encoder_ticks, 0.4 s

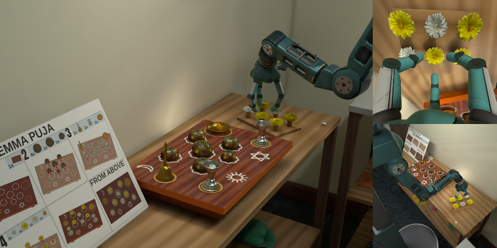R joints 9 15 96 -25 -80 -141, 498 -114 79, 0 0 -100, -64 77 0, 53, tips 0 -35 153, 30 17 153, -30 17 153. Torso joints 697. Base. Camera -166 1531 763, 46 -79 -40, -86 -51 3
2152,2217,3139,1762,1142,439,53,0,-35,153,30,17,153,-30,17,153,697,0,0,2048

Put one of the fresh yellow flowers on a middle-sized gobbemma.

2155,2214,3130,1760,1156,442,53,0,-35,153,30,18,153,-30,18,153,697,0,0,2048
